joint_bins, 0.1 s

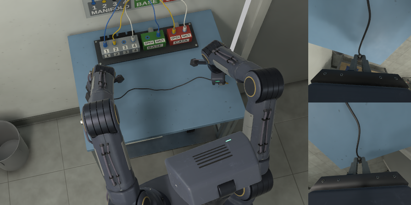R joints -11 40 -11 90 -32 61 130, 500 -252 71, -7 -26 -96, 95 -31 1, 12. L joints -18 40 -22 93 -26 57 124, 491 263 71, -7 26 -96, -95 -30 -1, 12. Torso joints 530. Base. Camera -170 176 1543, 39 -9 -92, -21 -98 0

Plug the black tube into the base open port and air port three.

136 126 132 122 141 125 126 0 137 125 133 122 143 127 125 1 128 128 128 128
